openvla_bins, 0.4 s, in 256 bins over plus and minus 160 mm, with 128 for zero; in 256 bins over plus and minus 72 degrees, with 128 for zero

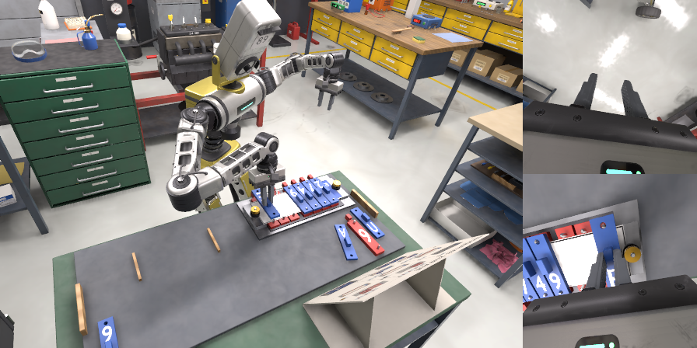R 21 90 1094, 3 88 48, -88 24 -40, 13. L 289 -313 1483, -7 77 63, -79 -43 44, 40. Base. Camera 860, 7 -77 -63

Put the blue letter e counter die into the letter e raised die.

130 129 132 128 128 128 1 128 128 128 128 128 128 93 128 128 128
